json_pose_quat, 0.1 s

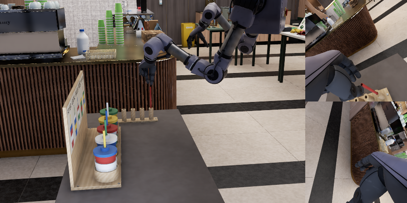R 420 -300 335, -12 -29 -95, 99 -8 -10, 96, tips 15 -12 123, 26 105 124, 5 106 125, -16 106 122, -40 102 103. L 523 177 215, 0 1 -100, -66 75 1, 18, tips 15 -30 125, 22 -64 126, 5 -63 125, -11 -40 66, -27 -38 60. Base. Camera -249 1793 670, 41 -86 -30, -91 -42 -2
{"right": {"position": [0.420, -0.300, 0.335], "rotation": [0.063, 0.722, 0.674, -0.145], "gripper": 0.096, "thumb": [0.015, -0.012, 0.123], "index": [0.026, 0.105, 0.124], "middle": [0.005, 0.106, 0.125], "ring": [-0.016, 0.106, 0.122], "little": [-0.040, 0.102, 0.103]}, "left": {"position": [0.523, 0.177, 0.215], "rotation": [0.001, -0.354, 0.935, 0.003], "gripper": 0.018, "thumb": [0.015, -0.030, 0.125], "index": [0.022, -0.064, 0.126], "middle": [0.005, -0.063, 0.125], "ring": [-0.011, -0.040, 0.066], "little": [-0.027, -0.038, 0.060]}, "base": [0.000, 0.000, 0.000]}

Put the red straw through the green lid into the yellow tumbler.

{"right": {"position": [0.421, -0.299, 0.335]}, "left": {"position": [0.523, 0.177, 0.193], "rotation": [-0.003, -0.344, 0.939, 0.000], "gripper": 0.012, "thumb": [0.015, -0.034, 0.125], "index": [0.021, -0.060, 0.126], "middle": [0.005, -0.060, 0.125]}}
